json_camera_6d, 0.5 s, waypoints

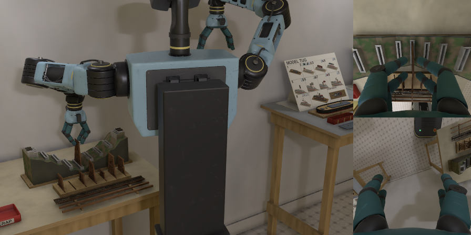R 159 -288 1937, 0 94 34, -97 8 -21, 112, tips 19 -66 131, 19 66 131, -19 66 131, -19 -66 131. L -408 92 1944, -2 94 33, 85 -16 50, 17, tips 19 17 131, 19 -17 131, -19 -17 131, -19 16 131. Base. Camera 881, 0 -94 -34
{"right": {"position": [0.159, -0.288, 1.937], "rotation": [0.225, 0.329, -0.917, -0.974, 0.077, -0.212], "gripper": 0.112, "thumb": [0.019, -0.066, 0.131], "index": [0.019, 0.066, 0.131], "middle": [-0.019, 0.066, 0.131], "ring": [-0.019, -0.066, 0.131]}, "left": {"position": [-0.408, 0.092, 1.944], "rotation": [-0.524, -0.290, 0.801, 0.851, -0.158, 0.500], "gripper": 0.017, "thumb": [0.019, 0.017, 0.131], "index": [0.019, -0.017, 0.131], "middle": [-0.019, -0.017, 0.131], "ring": [-0.019, 0.016, 0.131]}, "base": [0.000, 0.000, 0.000]}

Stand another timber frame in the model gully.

{"right": {"position": [0.159, -0.288, 1.937], "rotation": [0.225, 0.331, -0.916, -0.974, 0.076, -0.212], "gripper": 0.112, "thumb": [0.019, -0.066, 0.131], "index": [0.019, 0.066, 0.131], "middle": [-0.019, 0.066, 0.131], "ring": [-0.019, -0.066, 0.131]}, "left": {"position": [-0.345, 0.059, 1.895], "rotation": [-0.525, -0.287, 0.802, 0.851, -0.179, 0.493], "gripper": 0.018, "thumb": [0.019, 0.017, 0.131], "index": [0.019, -0.017, 0.130], "middle": [-0.019, -0.016, 0.130], "ring": [-0.019, 0.016, 0.131]}, "base": [0.000, 0.000, 0.000]}
